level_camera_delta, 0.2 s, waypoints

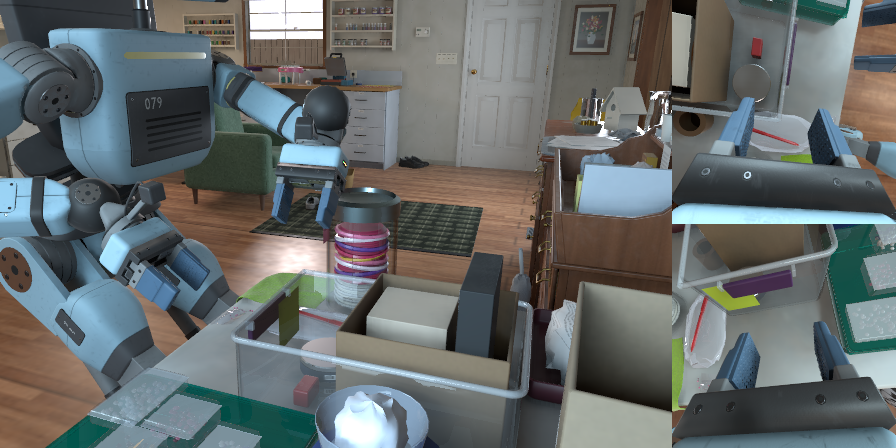R -208 304 702, 77 57 -29, -35 0 -94, 60. L -48 227 787, -20 83 -52, -93 0 36, 60. Camera 443, 0 29 96, 100 -1 0

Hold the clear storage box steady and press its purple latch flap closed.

R486475505500500500500 L504471511500500500500
